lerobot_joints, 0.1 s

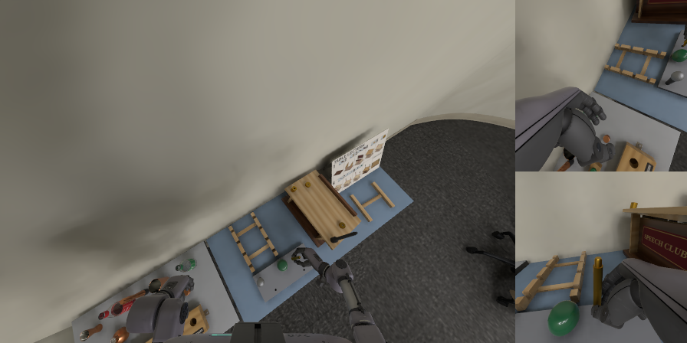R joints -25 15 69 98 -44 -64, 153 -196 73, -12 65 -75, 98 18 0, 7, tips 15 34 124, 21 57 125, 5 55 125, -11 40 59, -27 37 54. L joints -60 -1 140 1 -75 1, 40 263 304, -53 -3 -85, -85 -1 53, 42, tips 15 -19 124, 23 -75 126, 5 -75 125, -11 -40 66, -27 -37 59. Torso joints 765. Base. Head 0 67. Camera 218 0 1074, 39 0 -92, 0 -100 0
{"right_j1.pos": -24.8, "right_j2.pos": 14.8, "right_j3.pos": 68.6, "right_j4.pos": 98.3, "right_j5.pos": -44.5, "right_j6.pos": -64.5, "right_grip.pos": 7, "right_thumb_x.pos": 15.3, "right_thumb_y.pos": 34.1, "right_thumb_z.pos": 124.1, "right_index_x.pos": 21.3, "right_index_y.pos": 57.3, "right_index_z.pos": 125.2, "right_middle_x.pos": 5.0, "right_middle_y.pos": 54.7, "right_middle_z.pos": 124.6, "right_ring_x.pos": -11.4, "right_ring_y.pos": 40.1, "right_ring_z.pos": 59.4, "right_little_x.pos": -27.1, "right_little_y.pos": 37.4, "right_little_z.pos": 54.5, "left_j1.pos": -60.0, "left_j2.pos": -1.1, "left_j3.pos": 140.0, "left_j4.pos": 0.7, "left_j5.pos": -75.2, "left_j6.pos": 0.7, "left_grip.pos": 44, "left_thumb_x.pos": 15.3, "left_thumb_y.pos": -18.5, "left_thumb_z.pos": 124.2, "left_index_x.pos": 23.0, "left_index_y.pos": -75.4, "left_index_z.pos": 125.8, "left_middle_x.pos": 5.0, "left_middle_y.pos": -75.4, "left_middle_z.pos": 125.1, "left_ring_x.pos": -11.3, "left_ring_y.pos": -40.2, "left_ring_z.pos": 65.9, "left_little_x.pos": -27.0, "left_little_y.pos": -37.4, "left_little_z.pos": 59.2, "t1.pos": 765.2, "forward.pos": 0.0, "left.pos": 0.0, "turn_left.pos": 0.0, "pan.pos": 0.0, "tilt.pos": 67.0}

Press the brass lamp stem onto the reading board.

{"right_j1.pos": -26.7, "right_j2.pos": 15.1, "right_j3.pos": 72.5, "right_j4.pos": 97.0, "right_j5.pos": -43.9, "right_j6.pos": -61.7, "right_grip.pos": 0, "right_thumb_x.pos": 17.3, "right_thumb_y.pos": 49.9, "right_thumb_z.pos": 119.0, "right_index_x.pos": 20.5, "right_index_y.pos": 48.8, "right_index_z.pos": 122.1, "right_middle_x.pos": 5.0, "right_middle_y.pos": 47.7, "right_middle_z.pos": 121.4, "right_ring_x.pos": -11.4, "right_ring_y.pos": 41.1, "right_ring_z.pos": 57.4, "right_little_x.pos": -27.1, "right_little_y.pos": 38.4, "right_little_z.pos": 52.9, "left_j1.pos": -60.0, "left_j2.pos": -1.1, "left_j3.pos": 140.0, "left_j4.pos": 0.7, "left_j5.pos": -75.2, "left_j6.pos": 0.7, "left_grip.pos": 44, "left_thumb_x.pos": 15.2, "left_thumb_y.pos": -18.7, "left_thumb_z.pos": 123.9, "left_index_x.pos": 23.0, "left_index_y.pos": -75.7, "left_index_z.pos": 125.9, "left_middle_x.pos": 5.0, "left_middle_y.pos": -76.0, "left_middle_z.pos": 125.7, "left_ring_x.pos": -11.4, "left_ring_y.pos": -40.2, "left_ring_z.pos": 65.8, "left_little_x.pos": -27.0, "left_little_y.pos": -37.4, "left_little_z.pos": 59.3, "t1.pos": 765.2, "forward.pos": 0.1, "left.pos": -0.2, "turn_left.pos": 0.0, "pan.pos": 0.1, "tilt.pos": 67.0}
